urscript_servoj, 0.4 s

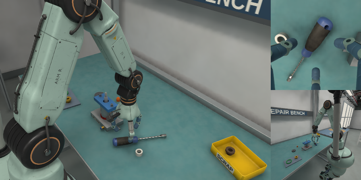R joints -4 12 133 -1 27 -58, 325 26 919, 0 0 -100, 46 89 0, 75, tips 0 -46 147, 39 23 147, -40 23 147. Torso joints 278. Base. Camera -145 -513 1591, 57 61 -55, 74 -67 3
servoj([-0.0736, 0.2136, 2.3284, -0.0119, 0.4691, -1.0042])
rq_move(120)
set_thumb([0.000, -0.046, 0.147])
set_index([0.039, 0.023, 0.147])
set_middle([-0.040, 0.023, 0.147])
set_torso([0.278])
set_base([0.000, 0.000, 0.0000])

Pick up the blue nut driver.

servoj([-0.0699, 0.2941, 2.3309, -0.0127, 0.3852, -1.0068])
rq_move(119)
set_middle([-0.040, 0.024, 0.147])
